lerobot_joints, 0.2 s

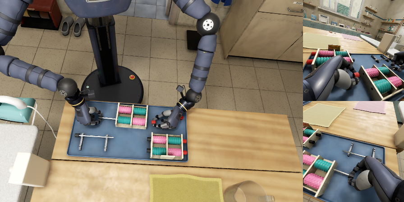R joints 36 47 -66 107 35 -57 97, 480 -127 34, -11 55 -83, 87 -35 -35, 5, tips 15 33 124, 16 59 126, 7 45 63, -10 43 56, -22 42 51. L joints 70 32 -127 58 38 41 99, 574 117 33, -22 -78 -59, -92 37 -13, 5, tips 15 -32 124, 16 -59 125, 7 -45 63, -10 -43 56, -22 -42 51. Torso joints 826. Camera 856 -84 937, -39 22 -89, 31 95 10
{"right_j1.pos": 35.7, "right_j2.pos": 46.6, "right_j3.pos": -66.4, "right_j4.pos": 107.4, "right_j5.pos": 35.0, "right_j6.pos": -57.2, "right_j7.pos": 97.1, "right_grip.pos": 5, "right_thumb_x.pos": 15.4, "right_thumb_y.pos": 32.5, "right_thumb_z.pos": 124.5, "right_index_x.pos": 15.5, "right_index_y.pos": 59.4, "right_index_z.pos": 125.8, "right_middle_x.pos": 6.7, "right_middle_y.pos": 45.0, "right_middle_z.pos": 63.1, "right_ring_x.pos": -9.9, "right_ring_y.pos": 43.3, "right_ring_z.pos": 55.7, "right_little_x.pos": -21.8, "right_little_y.pos": 41.6, "right_little_z.pos": 51.2, "left_j1.pos": 69.8, "left_j2.pos": 32.3, "left_j3.pos": -127.3, "left_j4.pos": 58.1, "left_j5.pos": 37.9, "left_j6.pos": 40.8, "left_j7.pos": 98.9, "left_grip.pos": 5, "left_thumb_x.pos": 15.5, "left_thumb_y.pos": -32.0, "left_thumb_z.pos": 124.2, "left_index_x.pos": 15.7, "left_index_y.pos": -58.8, "left_index_z.pos": 125.4, "left_middle_x.pos": 6.8, "left_middle_y.pos": -44.9, "left_middle_z.pos": 62.7, "left_ring_x.pos": -10.4, "left_ring_y.pos": -42.7, "left_ring_z.pos": 56.0, "left_little_x.pos": -21.8, "left_little_y.pos": -41.6, "left_little_z.pos": 51.1, "t1.pos": 826.4}

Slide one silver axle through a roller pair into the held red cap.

{"right_j1.pos": 36.4, "right_j2.pos": 43.8, "right_j3.pos": -66.4, "right_j4.pos": 106.0, "right_j5.pos": 34.3, "right_j6.pos": -58.5, "right_j7.pos": 97.4, "right_grip.pos": 0, "right_thumb_x.pos": 17.7, "right_thumb_y.pos": 49.4, "right_thumb_z.pos": 119.3, "right_index_x.pos": 18.1, "right_index_y.pos": 42.3, "right_index_z.pos": 119.6, "right_middle_x.pos": 6.7, "right_middle_y.pos": 45.1, "right_middle_z.pos": 63.1, "right_ring_x.pos": -10.1, "right_ring_y.pos": 43.6, "right_ring_z.pos": 55.4, "right_little_x.pos": -21.2, "right_little_y.pos": 40.9, "right_little_z.pos": 50.9, "left_j1.pos": 69.7, "left_j2.pos": 32.1, "left_j3.pos": -127.3, "left_j4.pos": 58.0, "left_j5.pos": 38.0, "left_j6.pos": 40.8, "left_j7.pos": 99.0, "left_grip.pos": 0, "left_thumb_x.pos": 17.8, "left_thumb_y.pos": -48.9, "left_thumb_z.pos": 119.1, "left_index_x.pos": 19.0, "left_index_y.pos": -42.4, "left_index_z.pos": 119.4, "left_middle_x.pos": 6.7, "left_middle_y.pos": -44.4, "left_middle_z.pos": 62.9, "left_ring_x.pos": -10.6, "left_ring_y.pos": -43.0, "left_ring_z.pos": 55.8, "left_little_x.pos": -21.3, "left_little_y.pos": -41.2, "left_little_z.pos": 51.6, "t1.pos": 826.4}
